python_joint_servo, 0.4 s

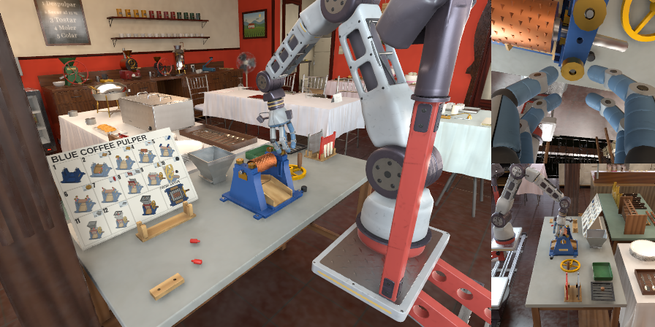R joints 11 22 108 -7 64 68, 735 -116 191, -25 -6 -97, 26 -97 0, 32, tips 18 -24 147, 18 24 147, -18 23 146, -18 -23 146. Torso joints 369. Base. Camera 107 699 550, 67 -64 -38, -70 -71 -3
arm.servo_j([0.196, 0.391, 1.882, -0.125, 1.111, 1.179])
arm.gripper.move(0.032)
arm.move_thumb(0.018, -0.024, 0.147)
arm.move_index(0.018, 0.024, 0.147)
arm.move_middle(-0.018, 0.023, 0.146)
arm.move_ring(-0.018, -0.023, 0.146)
torso.move(0.369)
base.move(0.000, 0.000, 0.000)

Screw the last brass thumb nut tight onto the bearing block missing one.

arm.servo_j([0.137, 0.317, 2.000, -0.332, 0.903, 0.384])
arm.move_thumb(0.019, -0.024, 0.146)
arm.move_index(0.018, 0.025, 0.147)
arm.move_ring(-0.018, -0.024, 0.147)
